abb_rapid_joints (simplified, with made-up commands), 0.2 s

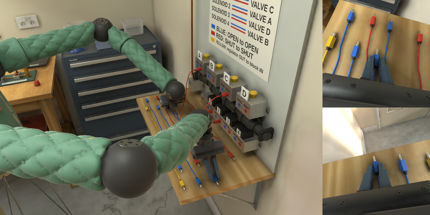R joints 92 36 -114 89 -112 100 -34, 847 -323 16, 0 -65 -76, -100 1 0, 13. L joints 94 25 -117 88 76 -100 154, 840 194 17, 1 64 -76, 100 -1 1, 13. Torso joints 646. Base. Camera 519 -927 757, 20 82 -54, 96 -29 -7
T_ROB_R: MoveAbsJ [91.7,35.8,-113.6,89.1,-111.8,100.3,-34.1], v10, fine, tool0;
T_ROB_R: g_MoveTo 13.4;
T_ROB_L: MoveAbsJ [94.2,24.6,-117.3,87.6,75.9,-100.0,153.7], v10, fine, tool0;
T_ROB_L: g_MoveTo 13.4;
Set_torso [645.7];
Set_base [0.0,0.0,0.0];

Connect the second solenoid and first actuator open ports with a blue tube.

T_ROB_R: MoveAbsJ [92.4,36.2,-113.3,89.8,-111.3,100.9,-34.4], v50, fine, tool0;
T_ROB_R: g_MoveTo 0.0;
T_ROB_L: MoveAbsJ [94.7,24.9,-116.9,88.1,76.2,-100.5,153.5], v40, fine, tool0;
T_ROB_L: g_MoveTo 0.0;
Set_base [-0.1,0.0,0.0];
